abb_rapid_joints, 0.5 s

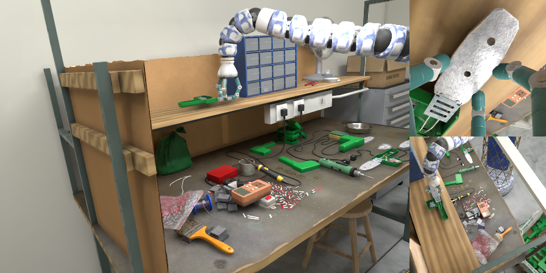R joints -29 35 20 3 -10 -36 -153, 931 -233 362, 6 -1 -100, -74 67 -5, 50, tips 0 -44 146, 21 16 145, -24 15 145. Torso joints 567. Camera 796 1071 555, 19 -94 -27, -98 -17 -9
MoveAbsJ [-28.6,34.6,20.4,2.8,-9.5,-36.0,-153.2], vmax, fine, tool0;
g_MoveTo 50.0;
Set_thumb [0.0,-44.3,146.2];
Set_index [20.9,16.0,144.7];
Set_middle [-24.2,14.9,144.6];
Set_torso [567.1];

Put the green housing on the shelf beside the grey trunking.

MoveAbsJ [-29.8,34.3,21.3,2.9,-9.0,-35.8,-153.5], vmax, fine, tool0;
g_MoveTo 35.0;
Set_thumb [0.0,-10.8,134.3];
Set_index [16.9,-8.1,137.9];
Set_middle [-20.8,-4.2,138.9];
